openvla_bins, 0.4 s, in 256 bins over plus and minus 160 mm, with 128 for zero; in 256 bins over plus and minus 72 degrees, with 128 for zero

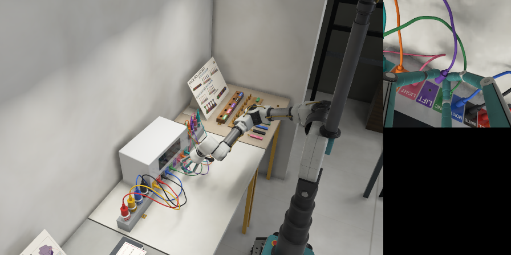R -39 234 2004, -43 52 74, -52 52 -67, 6, tips 0 -20 198, 3 2 199, -4 1 200. Base. Camera 2341, 0 -79 -62

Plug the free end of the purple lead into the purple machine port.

124 126 130 128 127 127 41 128 128 128 128 128 128 128 128 128 128 128 128
